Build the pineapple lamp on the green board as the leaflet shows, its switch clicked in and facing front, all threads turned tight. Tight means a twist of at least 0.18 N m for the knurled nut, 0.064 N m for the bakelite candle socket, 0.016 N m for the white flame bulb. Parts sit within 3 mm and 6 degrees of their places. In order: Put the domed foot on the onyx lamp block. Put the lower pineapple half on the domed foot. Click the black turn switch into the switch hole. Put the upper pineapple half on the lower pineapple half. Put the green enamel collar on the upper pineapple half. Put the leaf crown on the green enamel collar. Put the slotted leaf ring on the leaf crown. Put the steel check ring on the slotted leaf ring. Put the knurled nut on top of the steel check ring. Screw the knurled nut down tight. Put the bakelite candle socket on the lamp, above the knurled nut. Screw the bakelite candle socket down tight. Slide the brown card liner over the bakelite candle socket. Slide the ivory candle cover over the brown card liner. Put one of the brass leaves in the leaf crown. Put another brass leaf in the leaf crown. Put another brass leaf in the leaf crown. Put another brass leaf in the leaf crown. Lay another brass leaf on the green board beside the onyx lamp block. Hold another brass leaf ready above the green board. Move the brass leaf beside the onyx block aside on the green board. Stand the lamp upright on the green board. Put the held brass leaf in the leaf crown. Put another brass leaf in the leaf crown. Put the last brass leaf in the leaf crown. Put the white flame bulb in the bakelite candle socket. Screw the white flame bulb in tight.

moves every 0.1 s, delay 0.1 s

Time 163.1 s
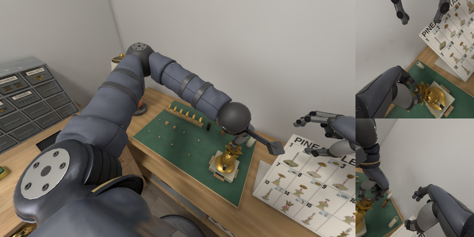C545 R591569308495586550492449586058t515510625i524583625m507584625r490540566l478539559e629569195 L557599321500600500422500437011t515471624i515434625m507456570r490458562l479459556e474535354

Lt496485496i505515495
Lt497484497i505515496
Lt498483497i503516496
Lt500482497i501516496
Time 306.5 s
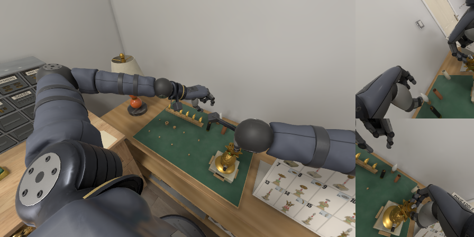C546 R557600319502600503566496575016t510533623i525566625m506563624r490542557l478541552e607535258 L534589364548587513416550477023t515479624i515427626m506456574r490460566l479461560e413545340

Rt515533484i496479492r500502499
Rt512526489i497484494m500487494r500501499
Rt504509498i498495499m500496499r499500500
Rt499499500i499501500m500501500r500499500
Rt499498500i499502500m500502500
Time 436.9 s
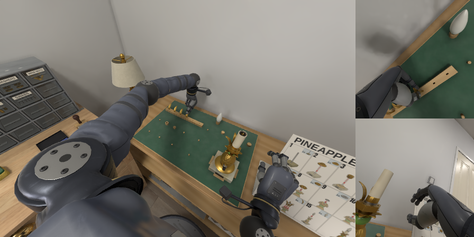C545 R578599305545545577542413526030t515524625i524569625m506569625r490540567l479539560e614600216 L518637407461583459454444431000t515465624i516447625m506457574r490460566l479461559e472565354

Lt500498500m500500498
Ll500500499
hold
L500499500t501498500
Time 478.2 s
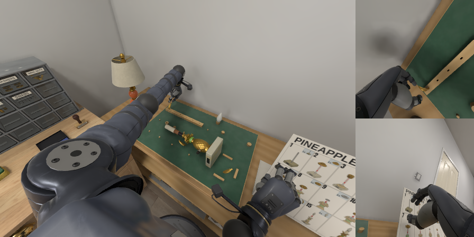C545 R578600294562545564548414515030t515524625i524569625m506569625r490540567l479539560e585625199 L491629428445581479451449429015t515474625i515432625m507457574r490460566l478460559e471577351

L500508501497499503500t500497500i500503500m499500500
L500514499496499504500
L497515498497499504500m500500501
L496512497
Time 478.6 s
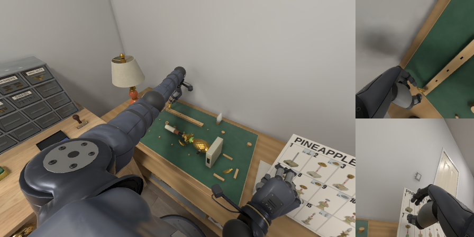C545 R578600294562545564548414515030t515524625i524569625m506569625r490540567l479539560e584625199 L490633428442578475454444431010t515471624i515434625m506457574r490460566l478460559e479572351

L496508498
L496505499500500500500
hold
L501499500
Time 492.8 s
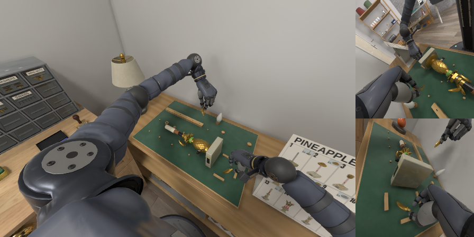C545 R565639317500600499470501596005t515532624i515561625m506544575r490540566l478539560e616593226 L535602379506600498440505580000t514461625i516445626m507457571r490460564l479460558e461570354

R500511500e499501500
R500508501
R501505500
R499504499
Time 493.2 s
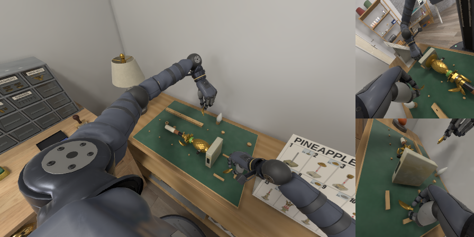C545 R565644317500600499470501596005t515532624i515561625m506544575r490540566l478539560e615594226 L535602379506600498440505580000t514461625i516445626m507457571r490460564l479460558e461570354

R500501500
R500500500
hold
hold
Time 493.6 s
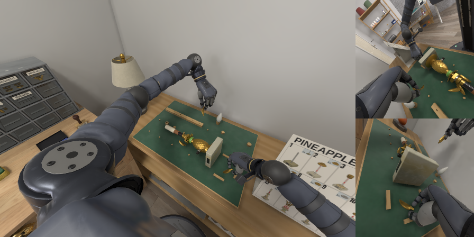C545 R565644317500600499470501596005t515532624i515561625m506544575r490540566l478539560e615594226 L535602379506600498440505580000t514461625i516445626m507457571r490460564l479460558e461570354

Rt500505500i500496500
hold
Ri501495500
Rt500504500i501495500
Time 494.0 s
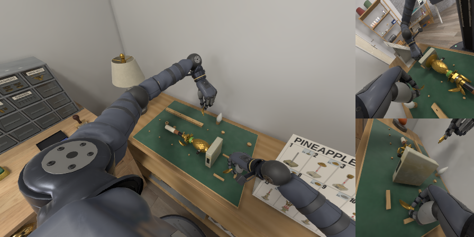C545 R565644317500600499470501596000t515536624i516558625m506544575r490540566l478539560e615594226 L535602379506600498440505580000t514461625i516445626m507457571r490460564l479460558e461570354

Rt500504500i501495500
Rt500501500i500499500
Rt500503498i500496498m500500498r500500499l501500499
Rm500500497r500500497l501500497
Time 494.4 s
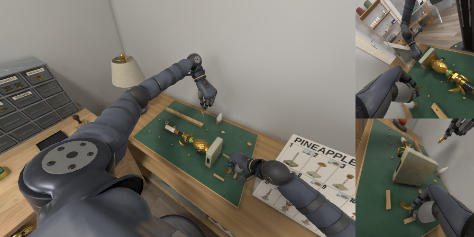C545 R565644317500600499470501596000t515538625i516556626m506544574r490540566l478539560e615594226 L535602379506600498440505580000t514461625i516445626m507457571r490460564l479460558e461570354

Rt501505499i501494499m500500497
Rt500503500m500500497r500500497l500500497
Rm500500497r500501498l500501498
Rt500503501i500498500m500500503r500500503l500500503
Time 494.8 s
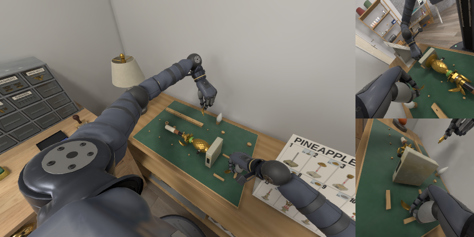C545 R565644317500600499470501596000t515540624i517552625m506544571r490540563l479539557e615594226 L535602379506600498440505580000t514461625i516445626m507457571r490460564l479460558e461570354

Rt500501499i500498499l500500503
Rt501504498i501494498m500500502r500500501l500500501
Rt501505498m500500497r500501498l500501498
Ri501495499m500500497r500500498
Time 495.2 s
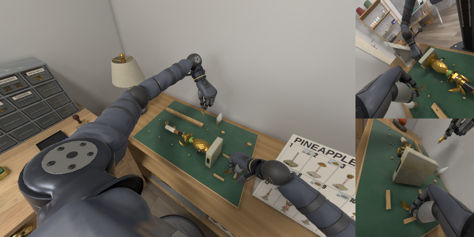C545 R565644317500600499470501596000t515540624i517551625m506544573r490540565l479539558e615594226 L535602379506600498440505580000t514461625i516445626m507457571r490460564l479460558e461570354

Rt500501500i500501500m500500499l501500500
Rt500494500i499507500m500500503r500500502l500500501
Rt500492500i498513501m500500504l500499502
Rr500500502
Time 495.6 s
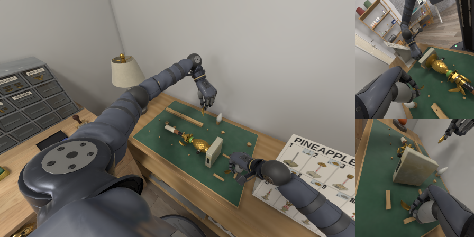C545 R565644317500600499470501596000t515537624i516554626m506543572r490540564l479540558e615594226 L535602379506600498440505580000t514461625i516445626m507457571r490460564l479460558e461570354

Ri499505499
Ri500500499
hold
hold
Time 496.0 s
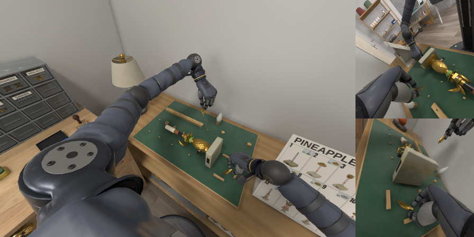C545 R565644317500600499470501596005t515532624i515562625m506544575r490540566l478539559e615594226 L535602379506600498440505580000t514461625i516445626m507457571r490460564l479460558e461570354

hold
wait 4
R500501500
hold
hold
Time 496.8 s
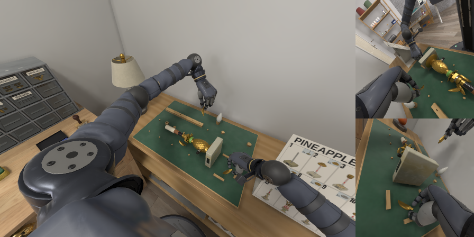C545 R565644317500600499470501596005t515532624i515562625m506544575r490540566l478539559e615594226 L535602379506600498440505580000t514461625i516445626m507457571r490460564l479460558e461570354

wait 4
Rt500499500
hold
Rt499499501
hold
R500501499t499498501
R499501499
R498502499
hold
Rt500498500
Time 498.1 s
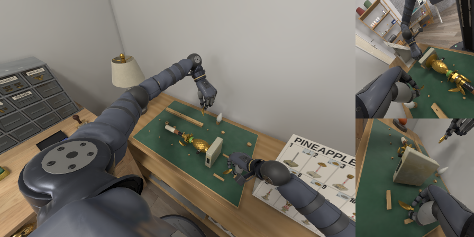C545 R565645317500600499471501596005t514532625i515561625m506544575r490540566l478539559e615595226 L535602379506600498440505580000t514461625i516445626m507457571r490460564l479460558e461570354

hold
R500501499
Rt501505500i501496500
hold
Rt501506500i501495500
Rt500505500i500494500
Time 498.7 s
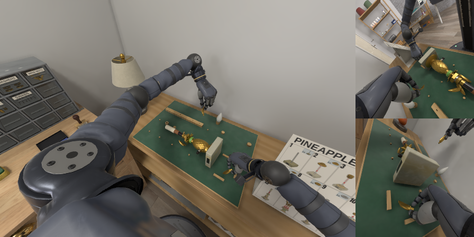C545 R565645317500600500471500596001t515536625i516560626m506544574r490540566l478539559e615595226 L535602379506600498440505580000t514461625i516445626m507457571r490460564l479460558e461570354

Rt500505500i501494500
Rt500505500i501492499
Rt500503499i501493498m500500499
Rt500503498m500500497r500500498l500500499
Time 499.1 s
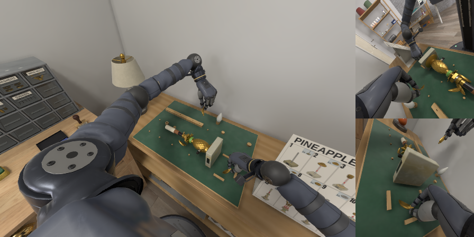C545 R565644317500600500470500596000t515540625i516558627m506544574r490540566l478539559e615595226 L535602379506600498440505580000t514461625i516445626m507457571r490460564l479460558e461570354

Rr500500497l500501498
Rm500500497
Rm500500498r500501498l501501498
hold
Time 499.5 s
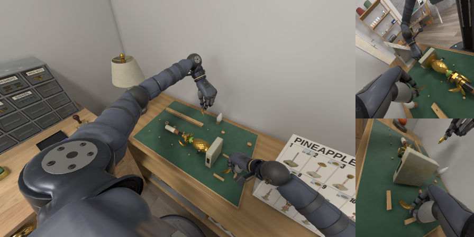C545 R565644317500600500470500596000t515539624i516557626m506544571r490540563l478540557e615595226 L535602379506600498440505580000t514461625i516445626m507457571r490460564l479460558e461570354

hold
R500499499
R500497499
R500493500
R500489500
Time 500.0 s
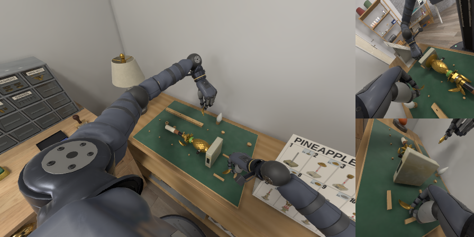C545 R565644316500600499470501596000t515539624i516556626m506544570r491541562l479540556e615595226 L535602379506600498440505580000t514461625i516445626m507457571r490460564l479460558e461570354

R498483499
R495477498
R487471494500502500500
R479468490500504500500
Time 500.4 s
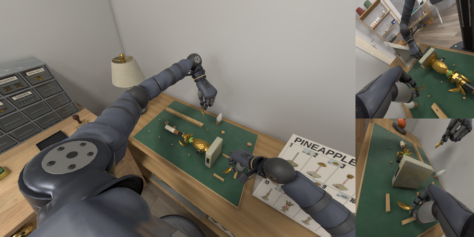C545 R564639316500600499470501596000t515539624i516556626m506544570r491541562l479540556e616592227 L535602379506600498440505580000t514461625i516445626m507457571r490460564l479460558e461570354

R473469487500505500500
R471471487500507500500
R468473488499507500500
R466476491499507500500
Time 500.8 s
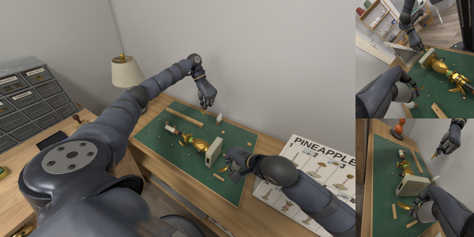C545 R553624311500600500478500598000t515539624i516556626m506544570r491541562l479540556e615591231 L535602379506600498440505580000t514461625i516445626m507457571r490460564l479460558e461570354

R463483499500507500500e480500535
R461492508500507500500e474502538
R464502518500507500500e469504537
R469511525499507500500t502504499m500500499
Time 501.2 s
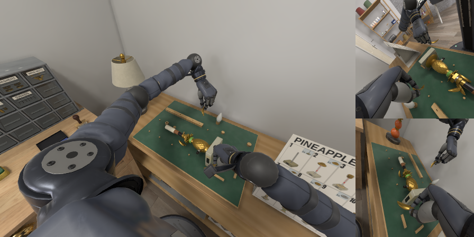C545 R537616310500600500489500599000t515539624i516556626m506544570r491541562l479540556e606592246 L535602379506600499440505580000t514461625i516445626m507457571r490460564l479460558e461570354

R474520527500507500500
R478526526500507500500
R483532521500506500500
R487536516501505500500
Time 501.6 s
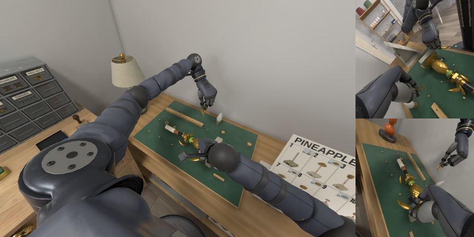C545 R525624321500600499500501600000t516539624i516556626m506544569r491541562l479540556e593595256 L535602379506600498440505580000t514461625i516445626m507457571r490460564l479460558e461570354

R493537509501503500500
R497544502t499504499e495515491
R502532502e500510491
R502517500
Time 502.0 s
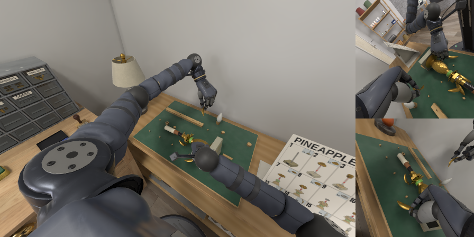C545 R521639326501600499505501600000t516539624i516556626m506544569r491541562l479540556e587601257 L535602379506600499440505580000t514461625i516445626m507457571r490460564l479460558e462570354

R503516497
hold
hold
R505512498497501501500
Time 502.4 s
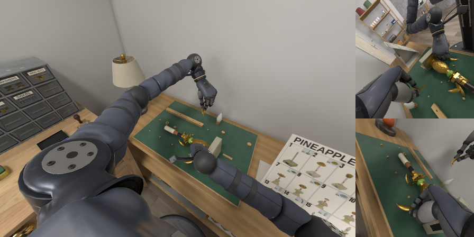C545 R521640328501600502504498600000t515539624i516556626m506544567r491541562l479540556e587602257 L535602379506600499440505580000t514461625i516445626m507457571r490460564l479460558e462570355

R505512498
hold
hold
hold
R505507498
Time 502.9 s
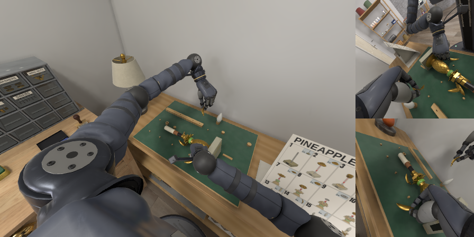C545 R521640327502600502504498600000t515539624i516556626m506543567r491541562l479540556e586602257 L535602379506600499440505580000t514461625i516445626m507457571r490460564l479460558e462570355

R503502498
R497497500497501502500
R488494502497502502500
R480494506498503502500
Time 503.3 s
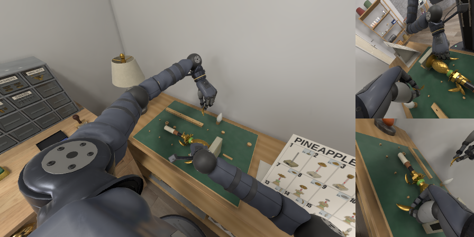C545 R520639327501600500505500600000t515539624i516556626m506544569r491541562l479540556e585601257 L535602379506600498440505580000t514461625i516445626m507457571r490460564l479460558e461570354

R475496510499503502500
R476502513499502501500
R479506514499502501500
R484510511e482499508
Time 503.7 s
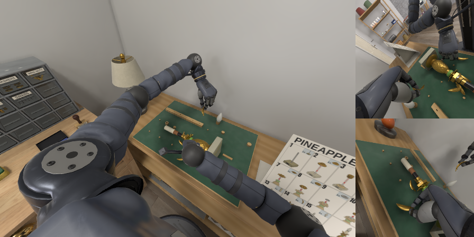C545 R510638330499600497509503600000t515539624i516556626m506544569r491541562l479540556e576602262 L535602379506600498440505580000t514461625i516445626m507457571r490460564l479460558e462570354

R490513507500501500500e488500504
R495513504e494502500
R498513501
R500511500
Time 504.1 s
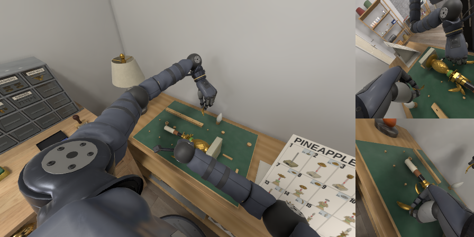C545 R505644334499600497511503599000t515539624i516556626m506544569r491541562l479540556e570602264 L535602379506600499440505580000t514461625i516445626m507457571r490460564l479460558e461570354

R500510499
R500510498
hold
hold
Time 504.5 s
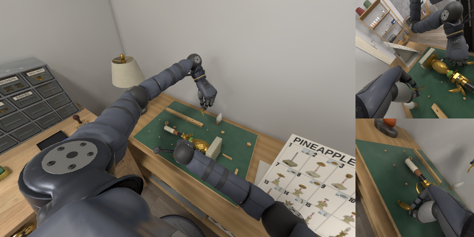C545 R505645335498600499511502599000t515538625i516554626m506544569r491541562l479540556e569603264 L535602379506600499440505580000t514461625i516445626m507457571r490460564l479460558e461570355

R497509498499500499500t500503499i500499499
R495508497500500498500t500501500i500501500
R494508497t500498500i500502500
Rt501496500i500502500
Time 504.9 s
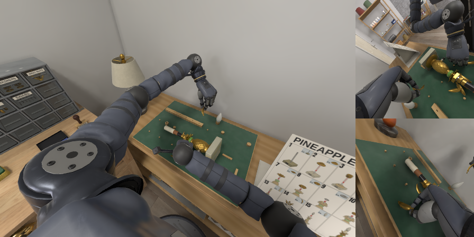C545 R504645335500600500511500599000t514538624i516555625m506544569r491541562l479540556e568603265 L535602379506600499440505580000t514461625i516445626m507457571r490460564l479460558e461570354

Rt502494500i500504500
R497507498t502491500i499508500m500500501r500500501l500500501
R499502498t502490501i499510501m500500502r500500502l500500502
R500495499498500501500t502490501i498510501m500499503
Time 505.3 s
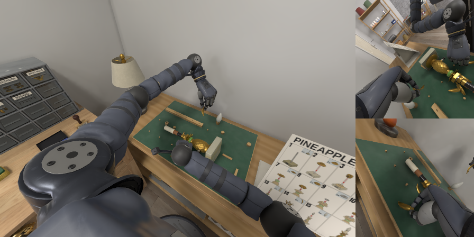C545 R504645335500600500511500599000t514536623i516557624m506544569r491541562l479540556e568603264 L535602379506600499440505580000t514461625i516445626m507457571r490460564l479460558e461570354

R501482499499500500500t502493501i499509501m500499503r499500502
R500469497t500501500i499502500m500500502l500499501e505486509
R500461493i500498500m500500502e511475515
R502460491t499504500i500497500r500499501l500499501e515468517
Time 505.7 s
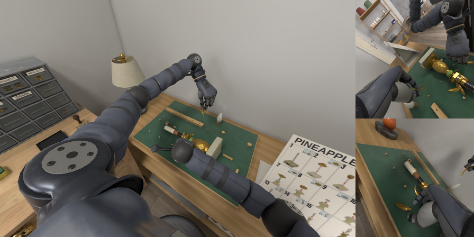C546 R504638333500600498511502599013t516527625i515567625m507543573r490541565l479540558e570600266 L535602379506600498440505580000t514461625i516445626m507457571r490460564l479460558e461570354

R504464492e514469514
R504470493e512472511
R502480494i500499500e508478508
R501488497e505484506
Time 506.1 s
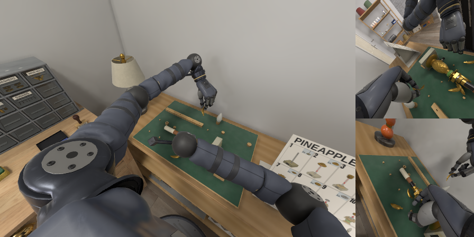C545 R505622330500600499511501599008t515530624i515564625m507543574r490540566l478539559e576587272 L535602379506600498440505580000t514461625i516445626m507457571r490460564l479460558e461570354

R501494499
hold
hold
hold
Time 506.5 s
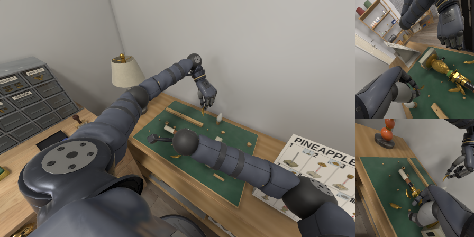C545 R506619329500600498511502599008t515530625i515564625m507543574r490540566l478539559e577583273 L535602379506600498440505580000t514461625i516445626m507457571r490460564l479460558e461570354

hold
R505501503501502500500t500492500i500508500
R510501506503504500500t500489500i500511500
R515501508506510499500
R517502509508515499500
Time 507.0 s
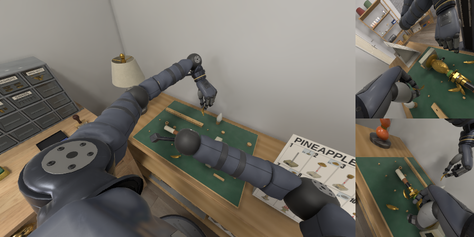C545 R509619331500600501515499599020t515522625i515572625m507543574r490540566l478539559e578583273 L535602379506600498440505580000t514461625i516445626m507457571r490460564l479460558e461570354

R517502509509518499500
R517502509510519498500
R516502510510519497500
R516502510510518496500
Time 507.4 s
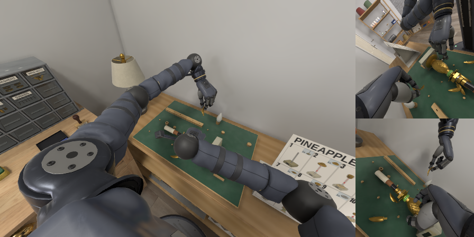C545 R516620336504599515541485590024t515520625i515574625m507543574r490540566l478539559e578586272 L535602379506600498440505580000t514461625i516445626m507457571r490460564l479460558e461570354

R516502509508516496500e493499503
R515502509507514496500
R512501508505509497500
R509502505502504499500
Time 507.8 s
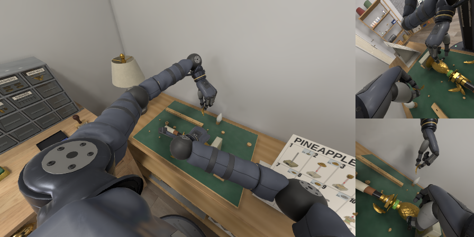C545 R523621341514596524559472576024t515520625i515575625m507543574r490540566l478539559e574586273 L535602379506600498440505580000t514461625i516445626m507457571r490460564l479460558e461570354

R506501503
hold
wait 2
Rt500499500i500501500
Rt500492501i501509501m499501511
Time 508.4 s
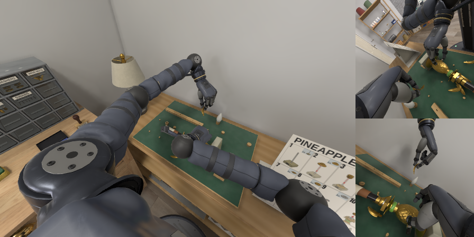C545 R525621342515596525560471575024t515520625i515575625m507543574r490540566l478539559e575586273 L535602379506600498440505580000t514461625i516445626m507457571r490460564l479460558e461570354

Rt500481501i504521501m498514534
Rt500474499i506523500m499544547
Rt500477497i506518498m501558536
Ri505512498m502546516
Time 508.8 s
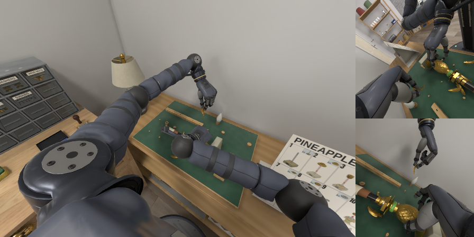C545 R525621342515596525560471575059t515502626i519594627m505558610r490540566l478539559e574586273 L535602379506600498440505580000t514461625i516445626m507457571r490460564l479460558e461570354

Rm501525502
Rm500509499
hold
hold
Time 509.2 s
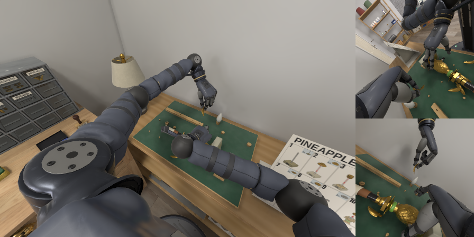C545 R525621342515596525560471575096t515489623i524606624m506606626r490540566l478539559e574586273 L535602379506600498440505580000t514461625i516445626m507457571r490460564l479460558e461570354

hold
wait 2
R500505501499500498500t500513501i500489501m500493500
R501510503497501497500t500516501i500484501m500487500
R501514504496501496500t500509501i500486500m500487500e491507500
